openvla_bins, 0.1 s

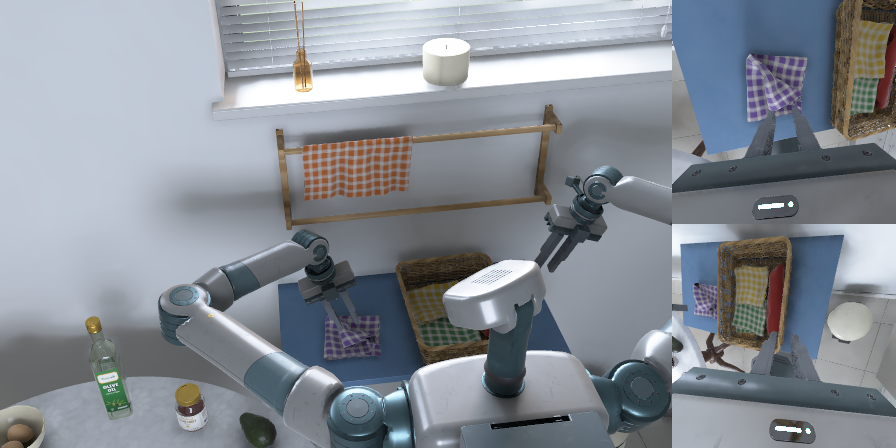R 504 97 1785, -31 71 63, 95 19 25, 27. L 27 240 1835, 34 72 60, 92 -39 -5, 32. Base. Camera 1364, -5 -81 -58

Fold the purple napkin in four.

128 128 128 128 128 128 53 123 129 129 131 130 116 64 128 128 128
